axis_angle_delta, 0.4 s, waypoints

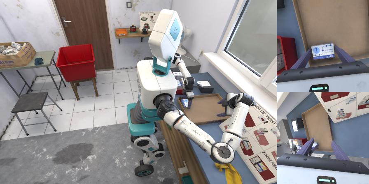R 466 -177 225, 15 48 -86, -34 -80 -50, 78. L 386 74 29, 16 0 -99, -6 -100 -1, 102. Base. Camera -185 -707 955, 12 72 -68, 99 -15 1

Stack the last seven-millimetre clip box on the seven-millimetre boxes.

right position: 0.0 0.0 0.0
left position: 0.1 0.0 -0.8; rotation: -0.34 -0.94 0.03 0.2; gripper: 8.3
